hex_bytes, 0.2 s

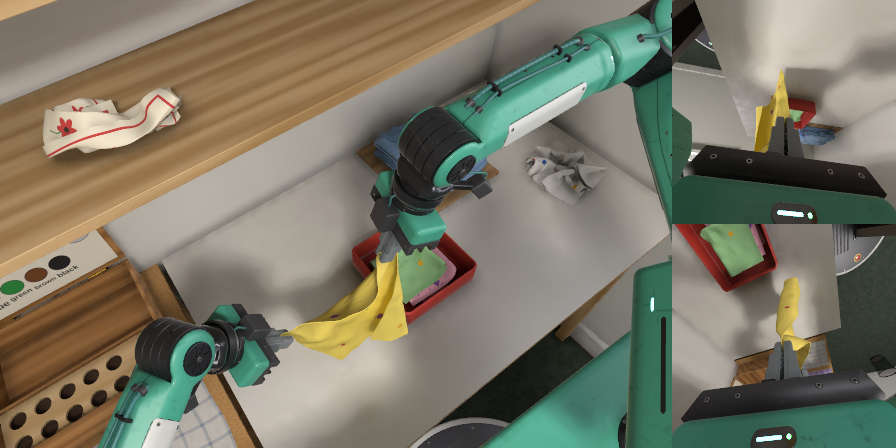R 36 593 367, -27 96 -8, 38 3 -92, 2. L -131 699 277, 47 80 37, -59 -2 81, 2. Base. Camera 938, -5 81 58, 100 7 0

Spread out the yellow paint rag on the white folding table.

85A84C8AE7CA6FB767FFF83E7AD7547FC962804F3D800800800
